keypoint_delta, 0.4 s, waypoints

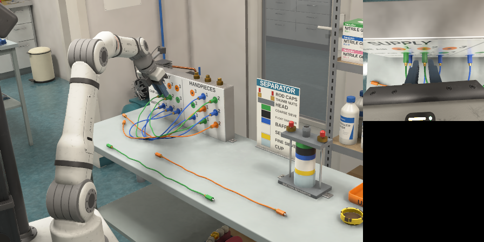R -107 591 1787, 35 87 34, 71 0 -71, 19. Base. Camera 722, -2 37 93, 100 6 0

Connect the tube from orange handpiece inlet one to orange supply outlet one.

R458488509451499512469499540
